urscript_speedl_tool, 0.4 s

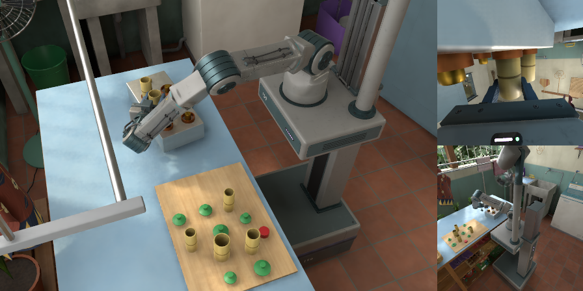R -216 953 1099, 15 8 99, -99 1 15, 44. Base. Camera 1896, 0 74 67, 100 0 0

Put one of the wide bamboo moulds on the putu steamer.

speedl(in_tool([0.003, 0.000, 0.000, 0.00, 0.00, 0.00]), a=5)
rq_move(123)
set_base([0.000, 0.000, 0.000])
